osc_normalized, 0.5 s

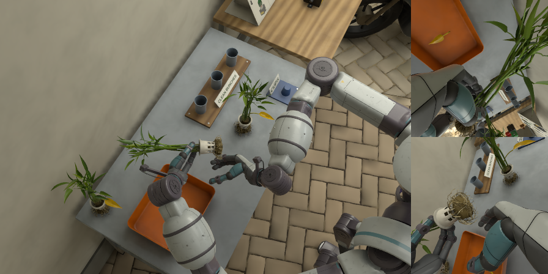R 691 212 199, 68 64 -35, 40 -73 -55, 87, tips 21 4 153, 30 112 154, 5 112 155. L 799 213 268, 14 -99 -5, -1 -6 100, 20, tips 21 -37 152, 34 -78 154, 9 -77 154. Base. Camera 426 689 1598, 24 -37 -90, -82 -57 2

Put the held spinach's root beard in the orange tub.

[-0.036, -0.215, 0.415, 0.093, -0.003, -0.084, -0.48, 0.000, 0.000, 0.000, 0.000, 0.000, 0.000, 0.000, 0.000, 0.000, 0.027, 0.282, -0.194, -0.175, 0.456, 0.077, 0.91, 0.000, 0.000, 0.000, 0.000, 0.000, 0.000, 0.000, 0.000, 0.000, 0.000, 0.000, 0.000]
